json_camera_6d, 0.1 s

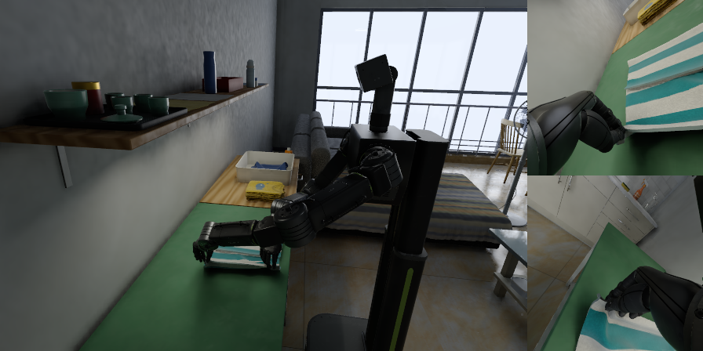R 35 320 1049, -3 94 34, -40 30 -87, 0, tips 13 35 106, 19 45 106, 3 46 108, -11 38 102, -24 40 92. L -207 304 1075, -7 90 43, 44 41 -80, 0, tips 11 -29 102, 17 -32 101, 3 -38 105, -11 -38 102, -23 -40 92. Base. Camera 1500, 2 -94 -35
{"right": {"position": [0.035, 0.320, 1.049], "rotation": [0.914, 0.167, -0.370, -0.405, 0.296, -0.865], "gripper": 0.000, "thumb": [0.013, 0.035, 0.106], "index": [0.019, 0.045, 0.106], "middle": [0.003, 0.046, 0.108], "ring": [-0.011, 0.038, 0.102], "little": [-0.024, 0.040, 0.092]}, "left": {"position": [-0.207, 0.304, 1.075], "rotation": [0.897, -0.130, 0.422, 0.436, 0.414, -0.799], "gripper": 0.000, "thumb": [0.011, -0.029, 0.102], "index": [0.017, -0.032, 0.101], "middle": [0.003, -0.038, 0.105], "ring": [-0.011, -0.038, 0.102], "little": [-0.023, -0.040, 0.092]}, "base": [0.000, 0.000, 0.000]}

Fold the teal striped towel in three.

{"right": {"position": [0.036, 0.296, 1.061], "rotation": [0.914, 0.165, -0.371, -0.404, 0.271, -0.874], "gripper": 0.000, "thumb": [0.020, 0.083, 0.072], "index": [0.013, 0.015, 0.089], "middle": [0.005, 0.027, 0.097], "ring": [-0.011, 0.039, 0.102], "little": [-0.023, 0.041, 0.092]}, "left": {"position": [-0.204, 0.276, 1.088], "rotation": [0.897, -0.119, 0.426, 0.436, 0.400, -0.806], "gripper": 0.000, "thumb": [0.018, -0.065, 0.081], "index": [0.014, -0.016, 0.090], "middle": [0.005, -0.026, 0.097], "ring": [-0.011, -0.038, 0.102], "little": [-0.024, -0.040, 0.092]}, "base": [0.000, 0.000, 0.000]}
